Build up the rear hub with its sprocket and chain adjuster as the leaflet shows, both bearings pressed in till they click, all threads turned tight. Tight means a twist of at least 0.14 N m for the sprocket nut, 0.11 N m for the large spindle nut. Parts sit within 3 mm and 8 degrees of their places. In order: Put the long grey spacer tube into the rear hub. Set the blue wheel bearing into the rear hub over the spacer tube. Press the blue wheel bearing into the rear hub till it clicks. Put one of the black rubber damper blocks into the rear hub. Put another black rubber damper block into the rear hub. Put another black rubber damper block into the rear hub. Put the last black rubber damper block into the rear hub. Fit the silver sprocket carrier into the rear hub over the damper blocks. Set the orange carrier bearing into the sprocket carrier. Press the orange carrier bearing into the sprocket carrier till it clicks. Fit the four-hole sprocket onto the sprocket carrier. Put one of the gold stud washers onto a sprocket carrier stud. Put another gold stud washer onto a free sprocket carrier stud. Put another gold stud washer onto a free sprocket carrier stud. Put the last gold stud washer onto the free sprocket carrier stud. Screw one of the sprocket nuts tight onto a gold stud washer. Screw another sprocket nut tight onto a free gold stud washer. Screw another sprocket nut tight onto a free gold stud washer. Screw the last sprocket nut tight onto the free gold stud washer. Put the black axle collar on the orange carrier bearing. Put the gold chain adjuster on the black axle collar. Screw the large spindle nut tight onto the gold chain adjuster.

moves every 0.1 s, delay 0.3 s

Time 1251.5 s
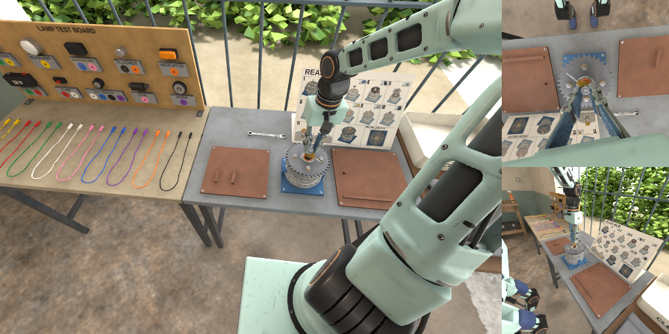C555 R552633368500600500400500496019e572511299

R499500501500557500500
R499500501500557500500
R499500501500557500500
R499500501500557499500
R499500501500557499500
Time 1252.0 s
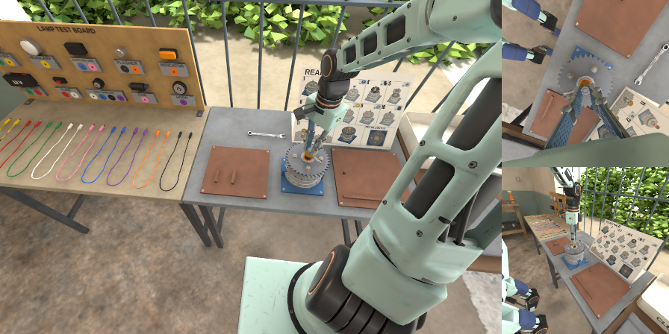C555 R552633368500600500457500590019e561508300

R499500501500558500500
R499500501501558500500
R499501501501558500500
R499501501500558500500
R499501501500557500500
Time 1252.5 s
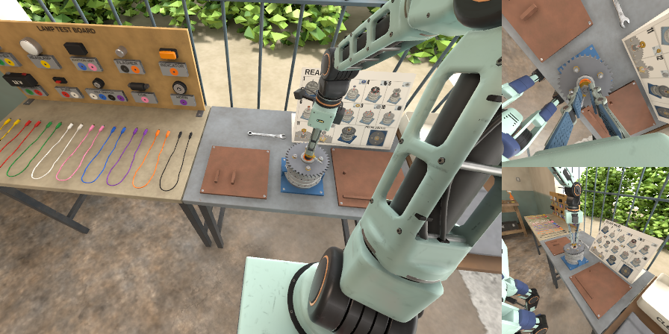C555 R552633368500600499559500581019e553506301

R499501501500557500500
R499501501500558500500
R499501501500558500500
R499501501500558500500
R499501501500557500500
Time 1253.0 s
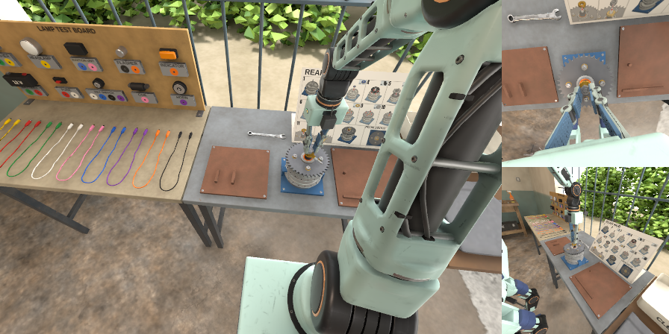C555 R552633368500600499600500497019e548506301

R499501501500557500500
R499501501500558500500
R499501501500558500500
R499501501500558500500
R498501500500557500500
